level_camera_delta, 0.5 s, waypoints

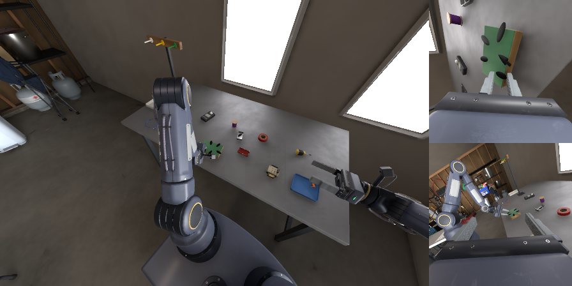R 357 453 248, -81 7 59, 57 36 74, 110. L -65 694 518, 19 71 68, -19 71 -68, 27. Camera 735, 0 77 64, 100 0 0

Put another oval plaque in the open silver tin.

R500500500 L501488503
